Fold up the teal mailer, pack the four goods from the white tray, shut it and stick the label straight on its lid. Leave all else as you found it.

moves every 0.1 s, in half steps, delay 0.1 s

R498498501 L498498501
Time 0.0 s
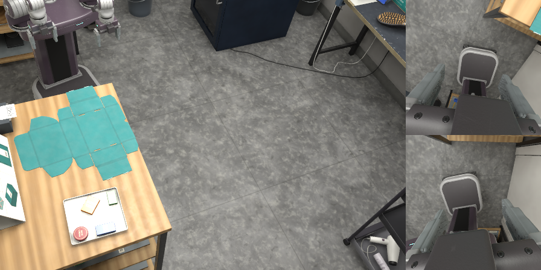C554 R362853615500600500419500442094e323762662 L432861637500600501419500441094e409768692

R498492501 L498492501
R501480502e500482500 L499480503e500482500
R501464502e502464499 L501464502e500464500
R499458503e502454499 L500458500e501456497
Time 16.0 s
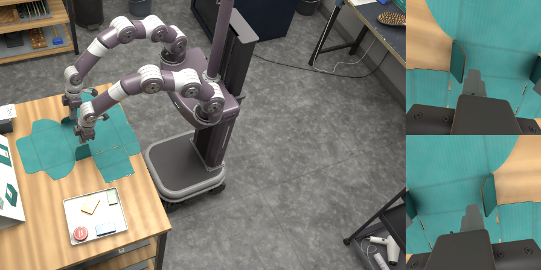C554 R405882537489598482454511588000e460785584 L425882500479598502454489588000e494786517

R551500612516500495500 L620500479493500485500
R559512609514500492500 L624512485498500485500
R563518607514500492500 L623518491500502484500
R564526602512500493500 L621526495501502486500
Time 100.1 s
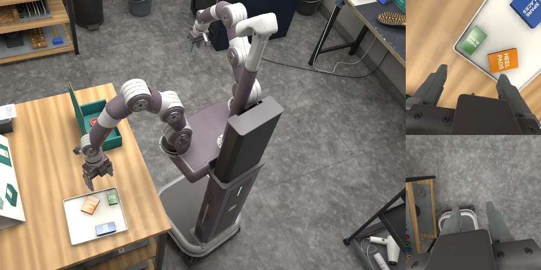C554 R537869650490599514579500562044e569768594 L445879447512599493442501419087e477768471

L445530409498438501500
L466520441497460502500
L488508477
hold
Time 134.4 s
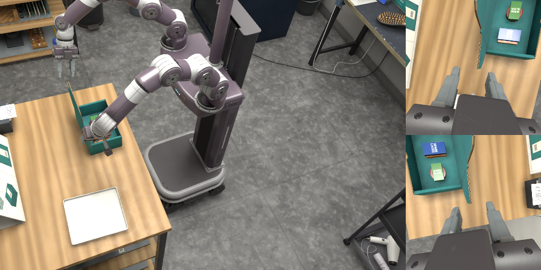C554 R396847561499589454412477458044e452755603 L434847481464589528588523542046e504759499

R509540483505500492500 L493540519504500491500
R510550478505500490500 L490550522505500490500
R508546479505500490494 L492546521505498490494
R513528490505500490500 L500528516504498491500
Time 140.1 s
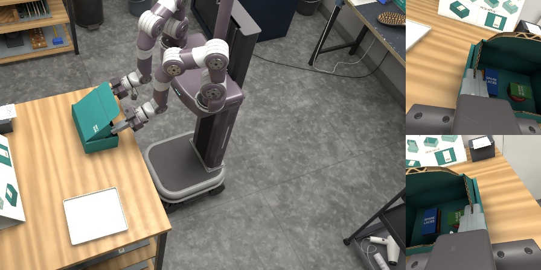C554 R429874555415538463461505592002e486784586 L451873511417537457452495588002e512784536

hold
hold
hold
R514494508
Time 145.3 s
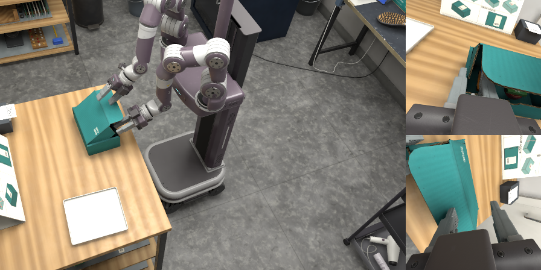C554 R440851534437572471435431470058e491748580 L457871513418538457452495588024e512781538

hold
L503498501
hold
hold
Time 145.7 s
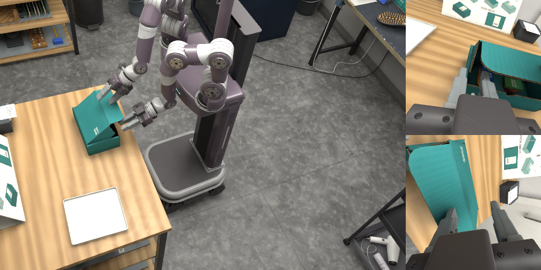C554 R440851534437572471435431470058e491748580 L461869515418538457452495588024e514779540

L503502482498508501500e492506472
L504506456497520502494e483512429
L499508452498528504500e481516406
L489506467498530504494e485516413
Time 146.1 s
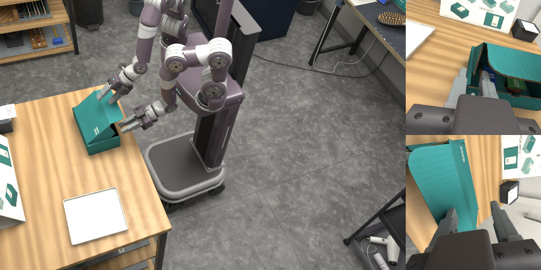C554 R440851534437572470435431470058e491747580 L461870511415537462458496591018e513780533

L484504482498530504500e491514424
L482502485498530504496e495514426
L473504486497538507500e501518417
L462506483495550508497e509524410
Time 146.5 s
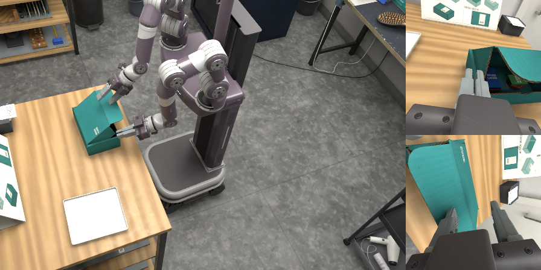C554 R440851534437572471435431470058e491747579 L458872505408534480478496597007e510783516

L457512486494550506500
L457516491495540503500
L460520499497526502500
L465524505498512501500
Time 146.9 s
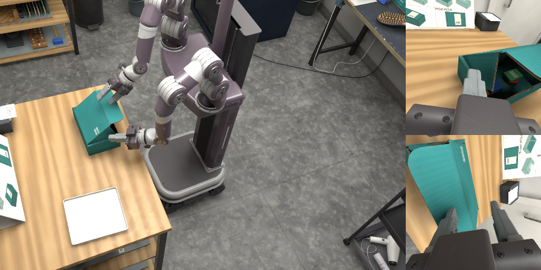C554 R440851534437572471435431469058e491748580 L449874502405530510510499600000e511788502

L475524508
L485522509
L493516504500500500500
hold
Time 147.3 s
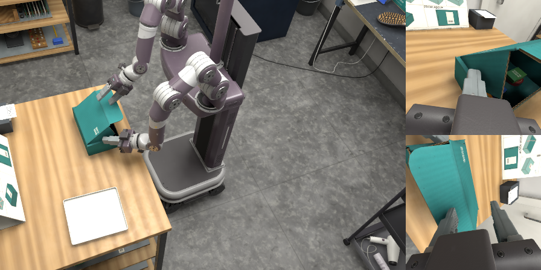C554 R440851534437572471435431470058e491748580 L443879503405528514515500599000e507795501

hold
R500520500500498500500
R499540498
R496548498500498500500
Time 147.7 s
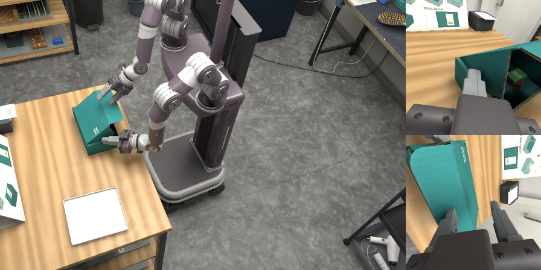C554 R441854534437572470435430469058e490751578 L443879503405527515515500599000e507795501

R490548495502498499500 L500512504
R483546491501498497500
R477544488502500496494
R473540486503500493500
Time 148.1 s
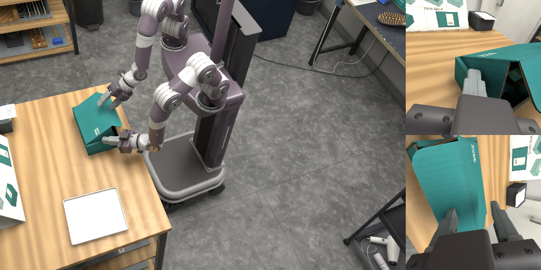C554 R440862534439573470434432468058e487756575 L443879503405527515515500599000e507795501

R471538483504500491494
R475538485504500488500
R486536492508500486494
R501530502508500486500
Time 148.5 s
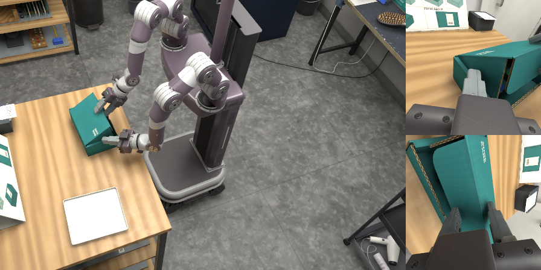C554 R435870531444578472430438466047e482761571 L443879503405527515515500599000e507795501

R514522508507500484500
R524512513506500487500
R531502516504500491509
R534502517501500495500
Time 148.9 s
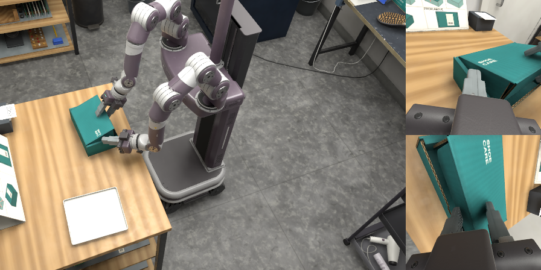C554 R439875533452585477424447462045e481761570 L442879503405527515515500599000e507795501

R531508516501500497511
R527518514500500500500
R521526511498500504500
R511520507
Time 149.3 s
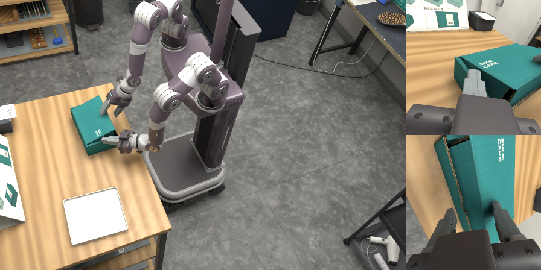C554 R445877536453585477424448462063e483763569 L443879503405527515515500599000e507795501

hold
hold
hold
R501514502498500501500 L506496499
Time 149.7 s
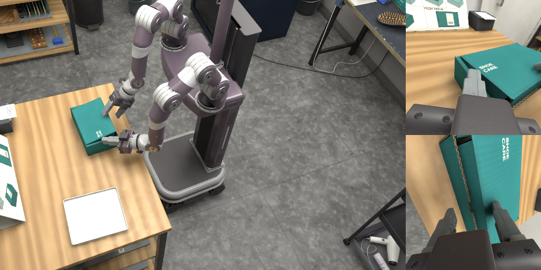C554 R445879536452584476424446463063e484764569 L443879503405527515515500599000e507795501

R501526502498500504500 L514478492
R501530502 L527452475
R504524502499500503500 L537438468
R504520502 L529454478
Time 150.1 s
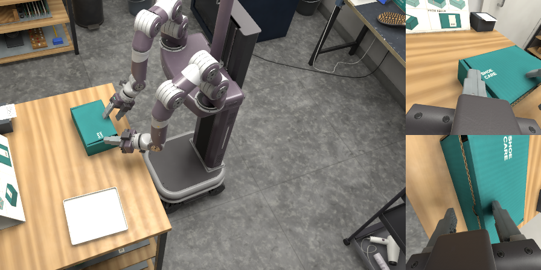C554 R445884536450583475425445463063e483768567 L446873499405529515515500599000e510790499

R502518503
R501512502
hold
hold
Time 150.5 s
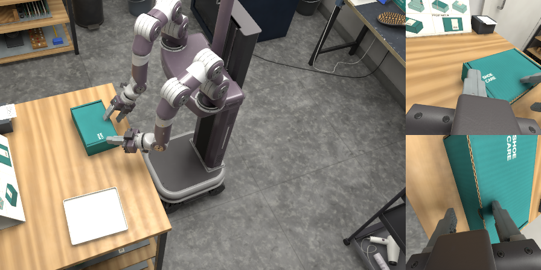C554 R446887536450583475426444463062e483771566 L449869497405529515515500599000e514784498

hold
hold
L501498502
R502498503
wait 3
R485470518494504513507 L508492505472512500500
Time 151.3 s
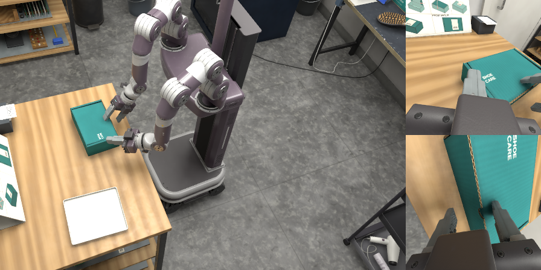C554 R446887536450583475426444463062e483771566 L449869497405529515515500599000e514784498

R466444537488506526500 L516488507445522503500
R450444561489506528500 L520484509432526504500
R441456576491508524494 L520486509432526504500
R433466583492510521500 L519486507433528501500
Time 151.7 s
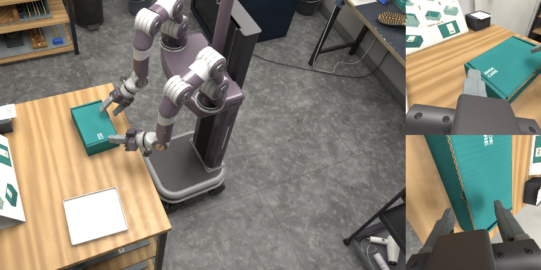C554 R440879543439574473433433469069e483767571 L451867498407532517527530592000e517781499

R431470586494512520494 L519488507433528501500
R430470589494512520500 L520486506434526503500
R433470590494512520494 L521486508434526503500
R433470590494512520500 L520484506434528503500
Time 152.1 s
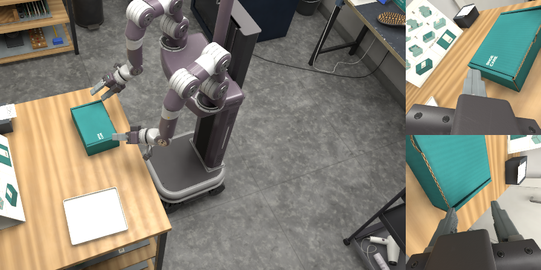C554 R426872560427563474441423477059e474766582 L455865499410539517541568560000e521775502

R431468591494512520494 L519486505434528503500e517472516
R430468589494512520500e461506570 L519486505434526503500e514472515
R432470588494512520494e465508570 L518488506437524503500e510474513
R433470590495512519500e470508570 L512492504459516502500
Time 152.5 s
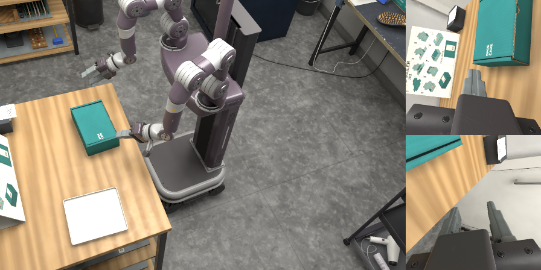C554 R411866579418552477451414485047e465767595 L459862500412545515547587513000e525770506

R437470585494512518493e474506565
R460480554496508512500e487506541
R486490523
hold
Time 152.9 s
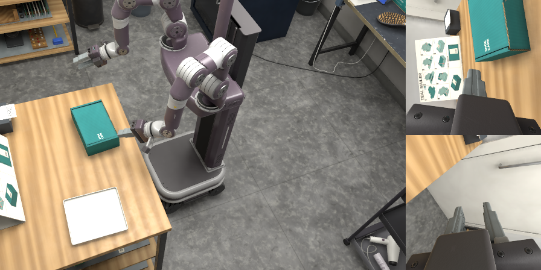C554 R399861595411541481460409492034e460768608 L460861500413547512547588493000e526768508

hold
hold
hold
B499500503
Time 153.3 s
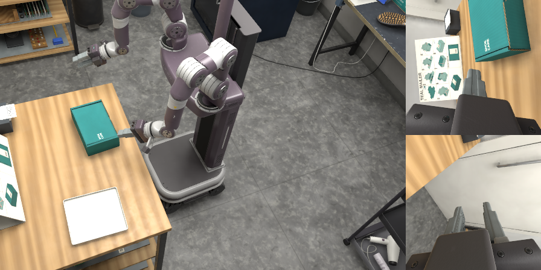C554 R399861595410541481460409492034e460769608 L460861500413547512547588493000e526768508

B498501512
B496503525
B494504539
B491505551
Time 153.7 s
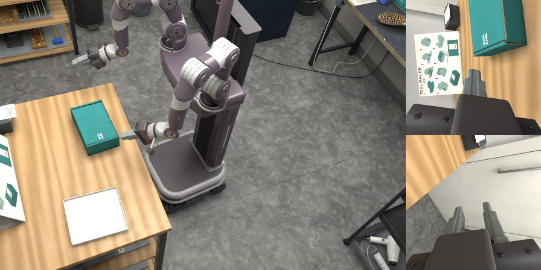C554 R400861588412541477461409490034e460769605 L466861496412547508547588496000e530768507

B489506561
R503498501 B487507568
B487507574
B486508578
